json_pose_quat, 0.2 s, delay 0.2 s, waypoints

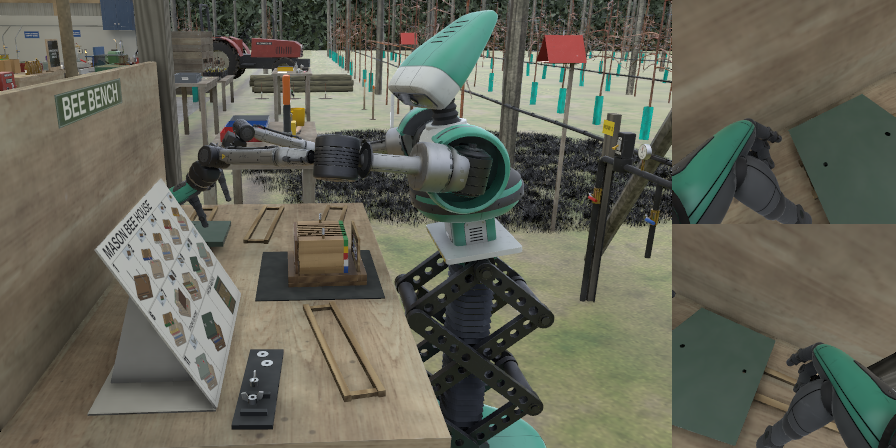R 701 -204 85, -1 23 -97, 100 -8 -3, 69, tips 15 -10 124, 15 103 124, 6 43 75, -10 40 66, -21 39 60. L 731 30 80, 0 -27 -96, -100 -1 0, 69, tips 15 11 123, 15 -103 125, 6 -44 74, -10 -40 66, -22 -39 60. Base. Camera 396 1507 547, -4 -95 -30, -100 4 0
{"right": {"position": [0.701, -0.204, 0.085], "rotation": [0.087, -0.729, -0.675, -0.074], "gripper": 0.069, "thumb": [0.015, -0.010, 0.124], "index": [0.015, 0.103, 0.124], "middle": [0.006, 0.043, 0.075], "ring": [-0.010, 0.040, 0.066], "little": [-0.021, 0.039, 0.060]}, "left": {"position": [0.731, 0.030, 0.080], "rotation": [0.096, 0.703, -0.698, 0.094], "gripper": 0.069, "thumb": [0.015, 0.011, 0.123], "index": [0.015, -0.103, 0.125], "middle": [0.006, -0.044, 0.074], "ring": [-0.010, -0.040, 0.066], "little": [-0.022, -0.039, 0.060]}, "base": [0.000, 0.000, 0.000]}

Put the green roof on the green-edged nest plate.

{"right": {"position": [0.731, -0.198, 0.079], "rotation": [0.090, -0.706, -0.696, -0.090]}, "left": {"position": [0.731, 0.030, 0.081], "rotation": [0.095, 0.703, -0.698, 0.094], "index": [0.015, -0.104, 0.125], "little": [-0.021, -0.039, 0.060]}}
